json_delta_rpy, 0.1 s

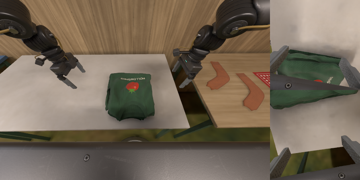R 463 -238 212, -1 16 -99, 100 8 1, 108. L 458 309 212, -1 -16 -99, 100 -6 0, 108. Base. Head 0 55. Camera 122 0 579, 57 0 -82, 0 -100 0

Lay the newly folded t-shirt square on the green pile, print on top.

{"done": true}
